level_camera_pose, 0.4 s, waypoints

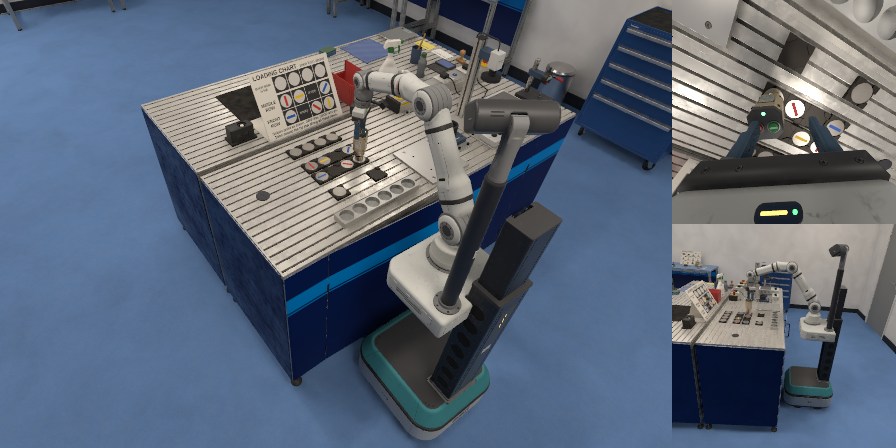R 131 997 1487, -1 100 0, -34 0 -94, 70. Base. Camera 2071, 2 72 69, 100 -3 0
R533749622499600500466500406070 B500500500

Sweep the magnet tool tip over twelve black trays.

R533747623499600500466500406070
